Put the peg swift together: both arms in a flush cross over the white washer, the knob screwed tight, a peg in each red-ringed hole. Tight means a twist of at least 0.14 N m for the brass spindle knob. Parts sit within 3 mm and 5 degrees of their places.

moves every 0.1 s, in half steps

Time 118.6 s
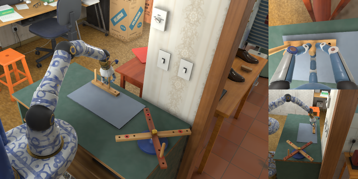C538 R482756596512594532534526410013t500486647i513508648m487507648e436659516

Rt500519488i475486481m525486481
Rt500521487i474485480m527485479
Rt500518489i477486483m524487483
Rt500513493i482489488m519490488
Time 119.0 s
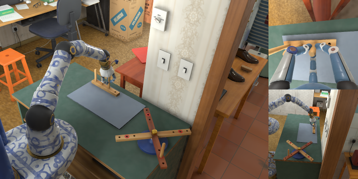C538 R482757596512594532534526410010t500488646i512507646m488506646e436659516

hold
hold
R500486500497500500500
R500470500494500500500
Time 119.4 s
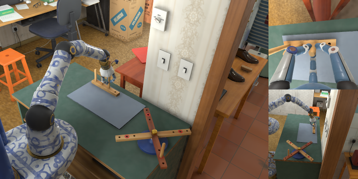C538 R482757596512594531534526410010t500487646i512507646m488506646e435659516

R503444497493500498500
R512424489493502498500
R533420468494506500500t500515492i480489487m520490487
R554432449497512500500t500517490i478487484m522488484
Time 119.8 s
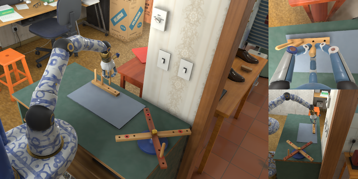C538 R484744594513595527533521408010t500487646i512507646m488506646e435653513

R568450432499516501500t500519489i475486482m525487482
R574464427500518500500t500518490i477486484m523488484
R577474424500520500500t500515491i480488486m521489486
R578480423500520500500t500514492i481488487m520490487
